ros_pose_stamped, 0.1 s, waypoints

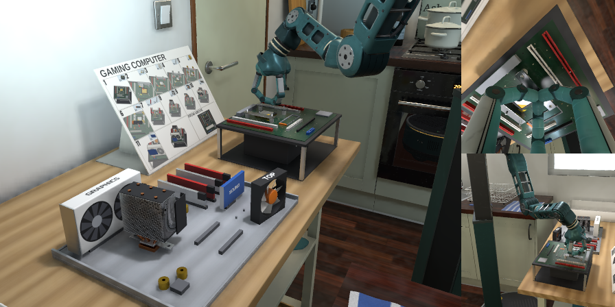R 303 -392 132, -2 1 -100, -98 19 2, 0, tips 0 -8 136, 7 4 137, -7 4 136. Base. Camera 431 759 488, 0 -91 -41, -100 0 0
pose: {position: {x: 0.3030, y: -0.3919, z: 0.1318}, orientation: {x: 0.638, y: -0.770, z: -0.011, w: 0.003}}
gripper: {position: 0.0000}
thumb: {thumb_x: 0.0000, thumb_y: -0.0077, thumb_z: 0.1364}
index: {index_x: 0.0066, index_y: 0.0038, index_z: 0.1370}
middle: {middle_x: -0.0065, middle_y: 0.0038, middle_z: 0.1360}
base: {forward: 0.0000, left: 0.0000, turn_left: 0.000}

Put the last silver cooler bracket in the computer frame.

pose: {position: {x: 0.3030, y: -0.3911, z: 0.1259}, orientation: {x: 0.638, y: -0.770, z: -0.011, w: 0.003}}
thumb: {thumb_x: 0.0000, thumb_y: -0.0006, thumb_z: 0.1314}
index: {index_x: -0.0034, index_y: -0.0012, index_z: 0.1290}
middle: {middle_x: 0.0015, middle_y: -0.0003, middle_z: 0.1300}
base: {forward: 0.0001, left: 0.0000, turn_left: 0.000}
